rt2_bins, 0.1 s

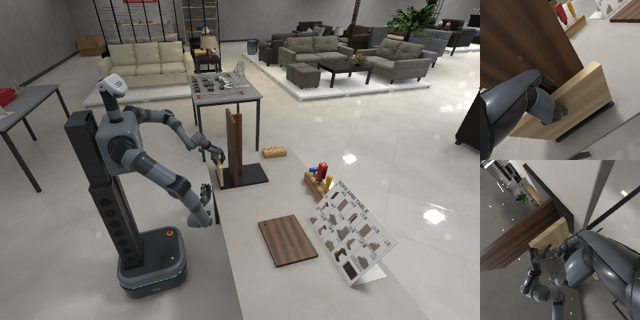R 439 -116 838, 16 63 76, 53 59 -60, 37, tips 17 20 123, 26 74 124, 6 74 124, -15 74 121. L 565 57 869, 3 -4 -100, -99 14 -4, 11, tips 17 -34 123, 25 -61 125, 6 -61 124, -14 -60 120. Base. Camera 308 -1284 1799, 24 80 -56, 95 -30 -1

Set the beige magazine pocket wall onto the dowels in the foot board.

0 129 129 129 134 131 125 160 128 129 128 128 126 128 128 125 128 128 126 128 128 128 129 128 128 128 253 128 128 128 128 128 128 128 128 128 128 128 128 128 128 128
